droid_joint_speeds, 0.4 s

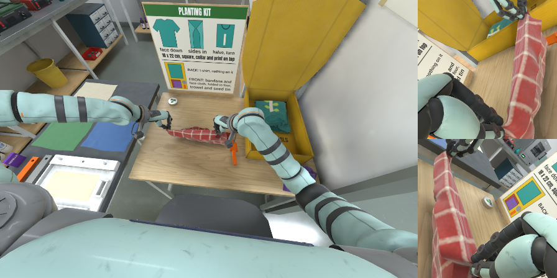R joints 30 15 -35 109 52 -89 33, 436 13 942, 9 9 -99, 69 71 13, 0, tips 13 33 105, 19 42 105, 3 43 105. L joints 68 80 -93 116 63 -18 29, 435 230 943, 8 -9 -99, -69 72 -12, 0, tips 12 -32 105, 18 -42 105, 4 -41 105. Torso joints 324. Base. Head 7 55. Camera 89 10 1439, 52 6 -85, 12 -99 0

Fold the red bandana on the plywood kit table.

[-0.24, 0.00, -0.18, 0.13, -0.21, 0.00, 0.07, 1.00, 0.000, 0.000, 0.000, 0.000, 0.000, 0.000, 0.000, 0.000, 0.000, -0.50, 0.01, 0.30, 0.17, -0.57, -0.18, 0.40, 1.00, 0.000, 0.000, 0.000, 0.000, 0.000, 0.000, 0.000, 0.000, 0.000, 0.000, 0.000, 0.000, 0.000, 0.00, 0.00]
